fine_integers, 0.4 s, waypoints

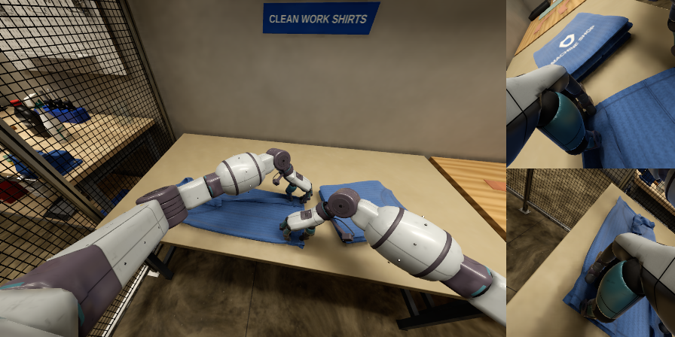R 526 -96 24, 0 1 -100, -4 100 0, 30, tips 21 32 153, 30 83 155, 6 82 155. L 717 -104 26, 0 0 -100, -4 100 0, 30, tips 21 -32 153, 30 -82 154, 6 -83 154. Base. Head 10 42. Camera 180 15 681, 73 13 -67, 17 -98 0
52636,-9636,2377,-574,31380,79,3033,2097,3198,15343,2970,8307,15471,602,8235,15478,71668,-10425,2556,-679,31388,46,2985,2093,-3199,15315,2979,-8197,15412,552,-8252,15426,0,0,0,1758,7326

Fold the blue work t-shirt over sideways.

52698,-9125,2082,-572,31401,74,1584,2097,3796,15345,2971,7467,15477,596,7335,15488,71694,-9794,2151,-673,31394,90,1867,2101,-3762,15320,2989,-7680,15430,553,-7492,15433,-2,-8,2,1758,7322
